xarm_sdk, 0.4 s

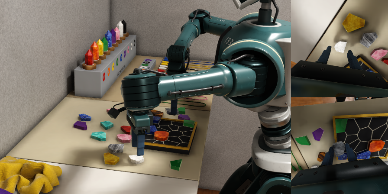R 314 -143 74, 1 0 -100, -23 97 0, 36. L 366 155 50, -1 -1 -100, 51 -86 0, 52. Base. Camera 17 1420 715, 24 -91 -35, -96 -26 3
right.set_servo_cartesian([314.4, -143.3, 73.6, -179.8, 0.3, -166.8])
right.set_gripper_position(279)
left.set_servo_cartesian([365.7, 155.3, 50.0, -180.0, 0.7, 31.0])
left.set_gripper_position(402)
base.move(0.0, 0.0, 0.0)

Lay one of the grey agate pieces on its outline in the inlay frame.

right.set_servo_cartesian([291.1, -134.1, 63.7, -179.8, 0.5, -177.1])
right.set_gripper_position(233)
left.set_servo_cartesian([366.2, 154.8, 50.1, -179.8, 0.6, 30.9])
